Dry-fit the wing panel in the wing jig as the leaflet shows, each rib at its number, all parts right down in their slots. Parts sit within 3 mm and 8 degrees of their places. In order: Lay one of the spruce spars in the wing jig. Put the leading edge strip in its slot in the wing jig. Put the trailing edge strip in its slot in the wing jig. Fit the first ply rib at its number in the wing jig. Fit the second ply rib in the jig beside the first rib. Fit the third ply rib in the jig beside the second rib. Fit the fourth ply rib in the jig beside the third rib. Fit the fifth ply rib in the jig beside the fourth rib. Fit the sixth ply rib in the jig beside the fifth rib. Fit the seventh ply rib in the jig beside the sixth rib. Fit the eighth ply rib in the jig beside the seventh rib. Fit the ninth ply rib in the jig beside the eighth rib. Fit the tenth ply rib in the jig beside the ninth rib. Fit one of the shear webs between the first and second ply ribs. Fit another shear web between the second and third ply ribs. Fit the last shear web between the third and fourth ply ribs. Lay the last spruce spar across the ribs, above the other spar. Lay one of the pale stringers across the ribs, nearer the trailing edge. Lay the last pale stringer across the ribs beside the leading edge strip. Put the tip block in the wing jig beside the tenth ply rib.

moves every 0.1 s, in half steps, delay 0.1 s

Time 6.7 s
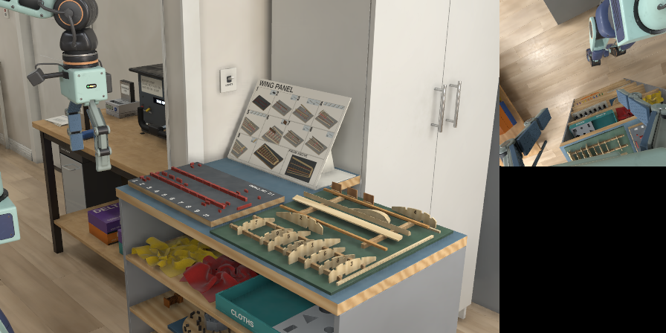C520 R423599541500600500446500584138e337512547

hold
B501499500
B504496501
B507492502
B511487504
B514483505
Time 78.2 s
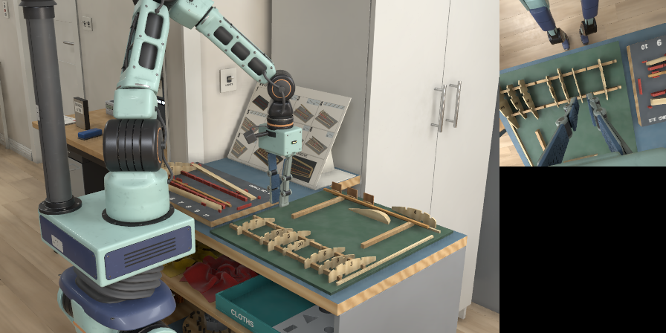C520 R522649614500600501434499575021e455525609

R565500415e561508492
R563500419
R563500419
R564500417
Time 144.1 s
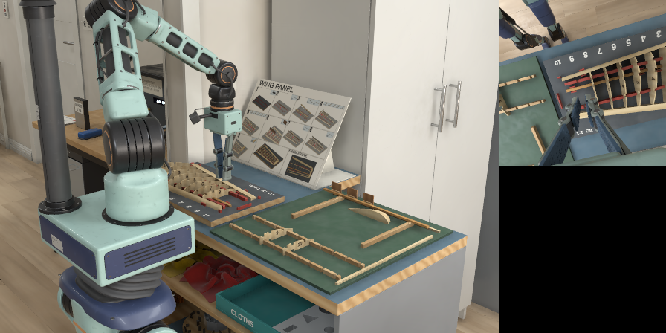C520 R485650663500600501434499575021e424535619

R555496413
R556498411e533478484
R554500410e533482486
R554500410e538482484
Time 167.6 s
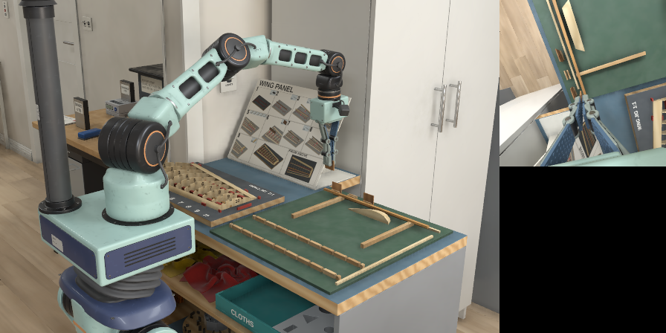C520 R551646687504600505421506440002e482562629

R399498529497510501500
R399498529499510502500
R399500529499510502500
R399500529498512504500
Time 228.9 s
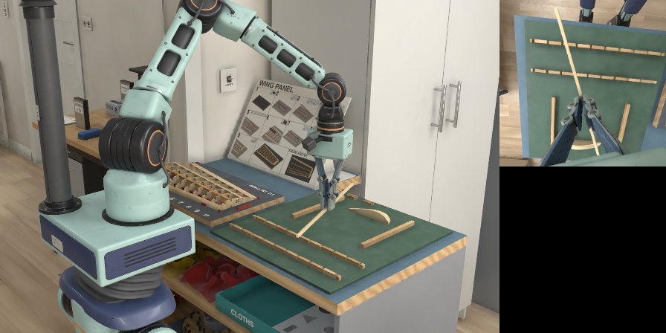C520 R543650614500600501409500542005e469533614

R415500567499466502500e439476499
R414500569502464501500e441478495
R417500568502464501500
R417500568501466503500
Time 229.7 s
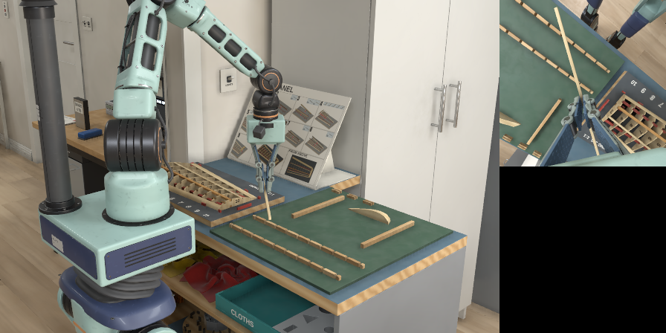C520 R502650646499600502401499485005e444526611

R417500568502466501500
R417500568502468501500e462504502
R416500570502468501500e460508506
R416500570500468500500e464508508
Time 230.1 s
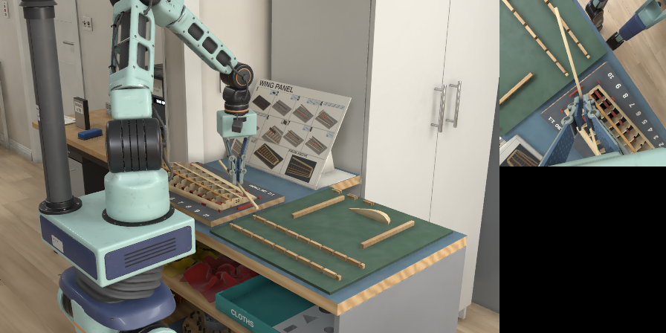C520 R486650659499600502407499464005e435526611

R416500570502468501500e468510508
R418502566502472501500e469512510
R414502569502474501500e468516512
R414506569502474501500e468520516
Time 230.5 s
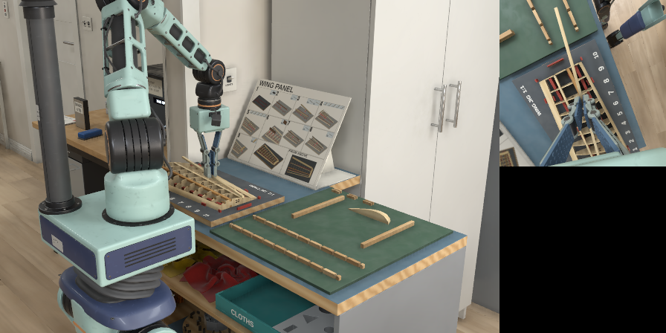C520 R464650676498600502419500442005e428529614

R421514563502476501500e471526520
R438528551502482501500
R455540537502488501500
R478540519502494501500
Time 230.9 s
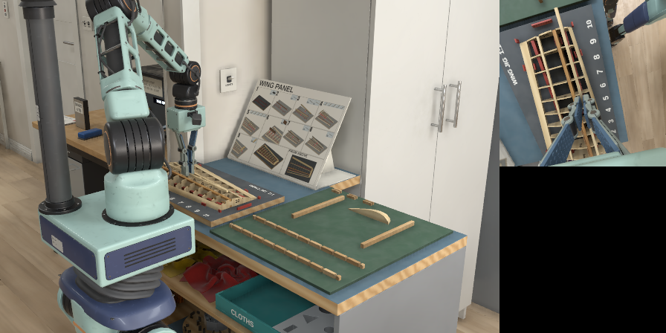C520 R452657686498600502427500432005e422536619

R494530504
R501514498
hold
R500500500
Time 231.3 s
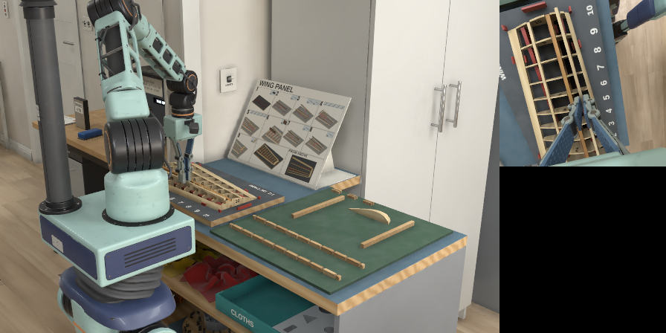C520 R452660686498600502427500432005e423538621

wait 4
R500500500498500499500
R498502499497500497500
R498506499
R500508500
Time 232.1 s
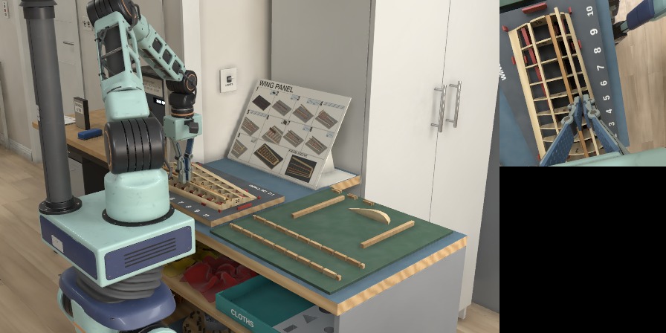C520 R451660686499600501427500432005e421539622

R502506501
R502504501
R502504501501500503500
R500506500503500503500
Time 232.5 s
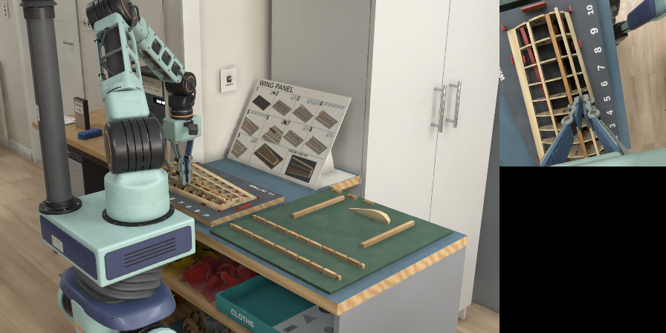C520 R452661686499600501427500432005e422539622

R500506500
R500506500
hold
hold
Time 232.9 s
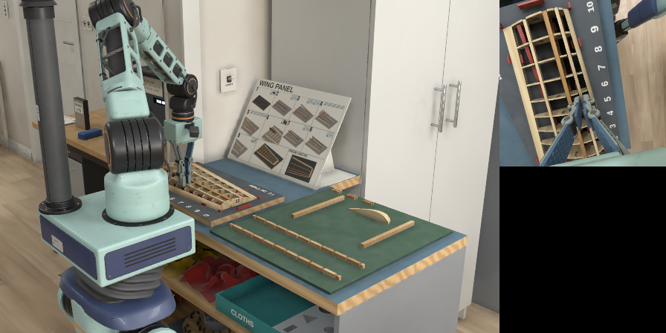C520 R451662687498600502427500432005e423539622

hold
hold
hold
R500500500500500500514
R500500500500500500509
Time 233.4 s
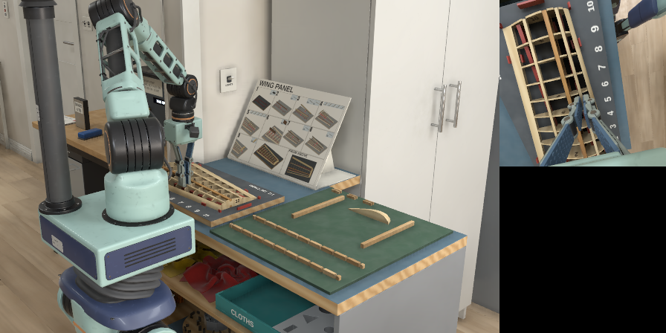C520 R452662687498600502427500432005e423539622

hold
hold
hold
hold
R500490500
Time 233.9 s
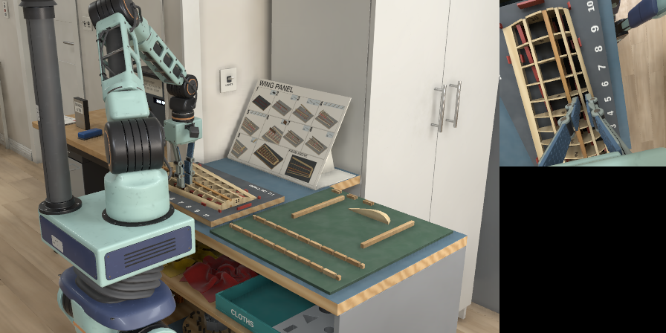C520 R452662687498600502427500432015e423539622

R500474500
R508452497
R520440494e504474477
R552452482e518478484
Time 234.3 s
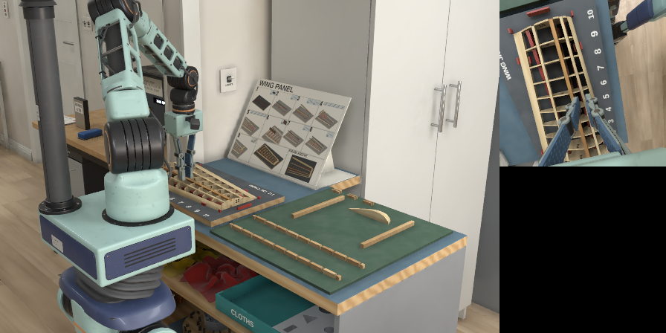C520 R454653686498600503427500432015e423534618

R585472472498500499527e536482492
R604486468e548490500
R605494466e551496503
R603500466e552498506
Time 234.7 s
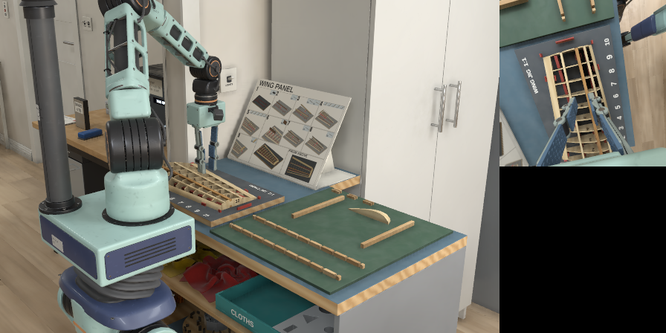C520 R475649679498600502427500432040e433532618

R601500467e550502507
R603500466
R605500466498502499500
R604500468
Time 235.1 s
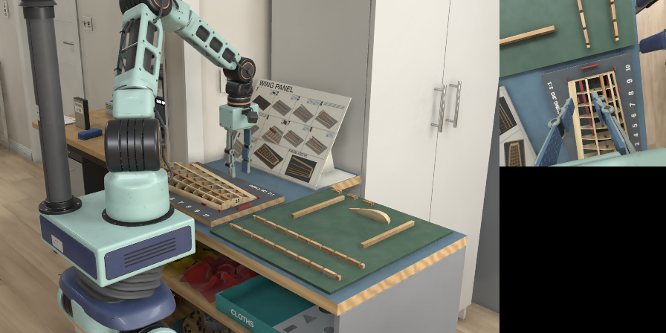C520 R501649671498600501426500432042e445533619

R603500467
R603500466e554516507
R603500467501502498500e551520508
R603502467
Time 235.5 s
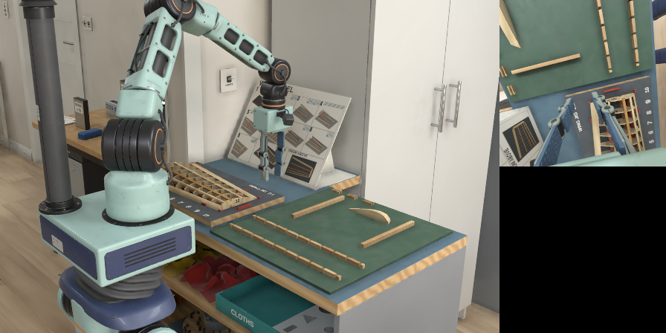C520 R521649665498600501426500433042e458536621

R603500467
R603500466499500497500
R603500467
R603500467e564536498
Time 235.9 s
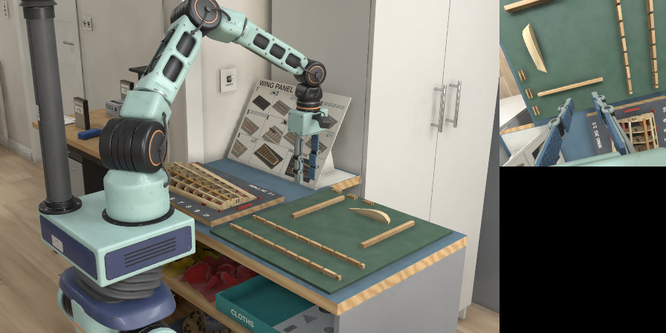C520 R544649657499600501426500433042e474542620

R603500467501502498500
R603502467
R603502467
R605506466
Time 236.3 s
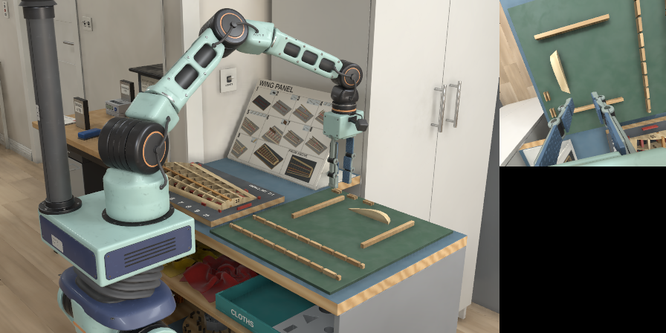C520 R567649650499600501425500434042e490552618

R597514469
R580530474
R557542482
R527540493
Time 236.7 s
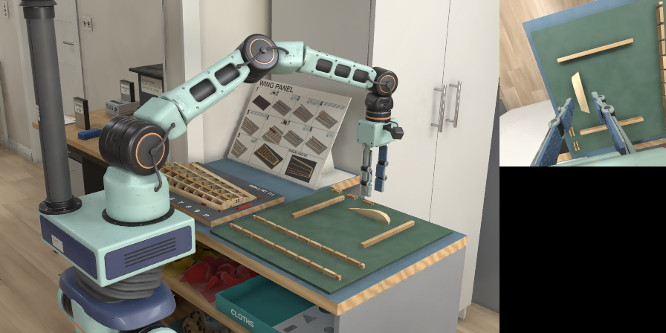C520 R585656644499600501425500434042e505566612

R507528499e501518507
R502514501e496508509
hold
hold
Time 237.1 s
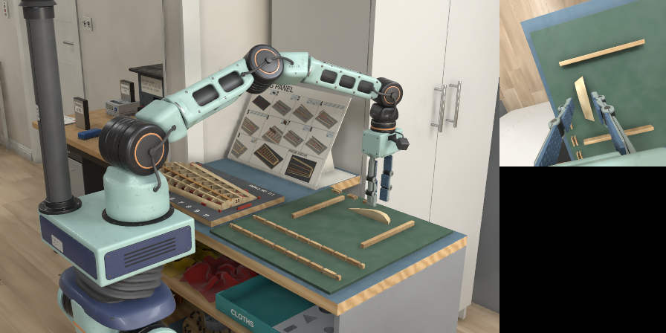C520 R586659644500600501425501434042e506569613

hold
hold
hold
R500510500
R498520499
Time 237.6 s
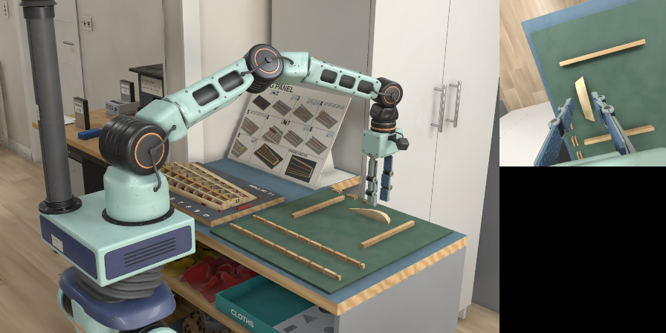C520 R586659644500600501425501434042e506569613

R498530499
R499530502498500499500
R502524501
R500516500
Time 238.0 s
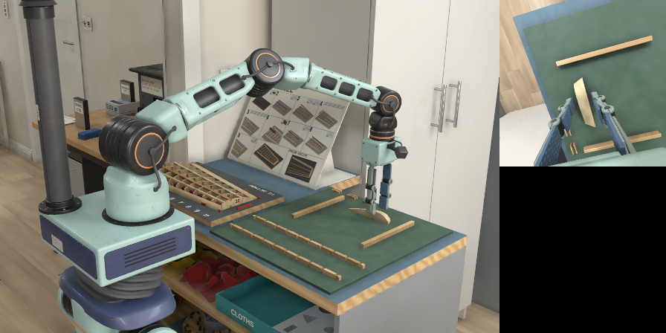C520 R586666644500600500425500434042e506572614

hold
hold
hold
R502500501500500500460
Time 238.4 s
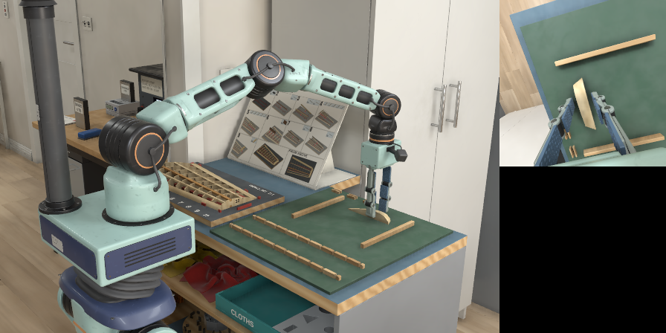C520 R585667644500600500425500434042e506573614

R502500501500500500460
R500500500500500500460
hold
hold
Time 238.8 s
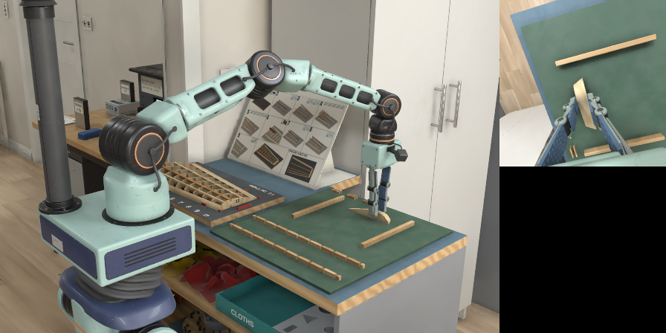C520 R586666644500600500425500434023e507573614

hold
R500498500
R500484500
R500466500
R500446500
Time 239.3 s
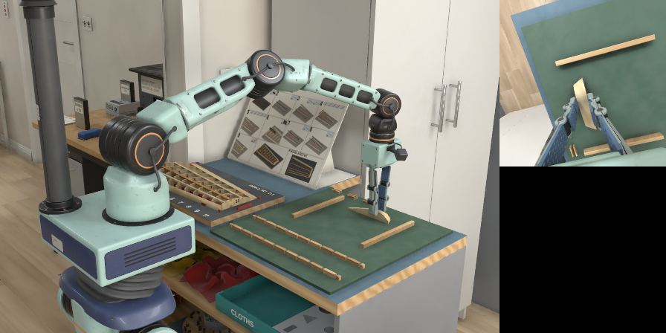C520 R586663644500600500425501434023e506571614

R500436500
R500446500
R499466497
R500486500
